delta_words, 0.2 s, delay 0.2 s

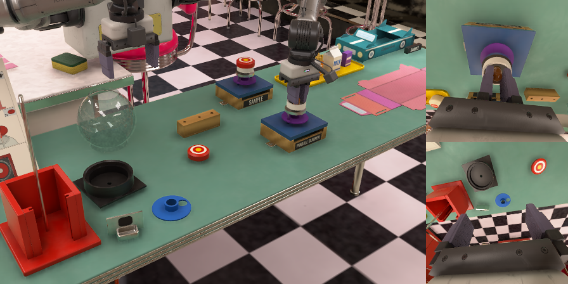R -169 429 1009, 0 100 0, 81 0 59, 94. L 236 607 1233, 0 100 0, -87 0 -49, 16. Camera 731, 1 52 85, 100 -2 0

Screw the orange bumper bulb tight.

R right 0 L near 1 cw 25 close 3
